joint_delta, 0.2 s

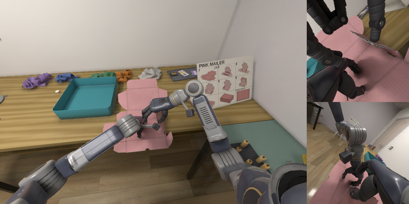R joints 31 42 -36 90 76 -94 -51, 479 -82 131, 4 26 -96, 14 95 27, 54, tips 14 13 124, 24 81 126, 7 81 125, -10 40 67, -21 39 60. L joints 18 49 -77 92 19 -78 52, 504 -16 17, 0 0 -100, -97 22 0, 45, tips 15 -18 124, 24 -78 125, 6 -77 125, -10 -40 66, -21 -39 59. Torso joints 537. Base. Head -10 43. Camera 112 -16 603, 71 -13 -69, -18 -98 0

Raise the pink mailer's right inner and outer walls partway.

R532523500498494450490499t500501500i500500500m500500501r500500500l500500500 L500491494486504504500498t500498500i501498501m500504501r500500500l500500500 T499 B500500500 E500500
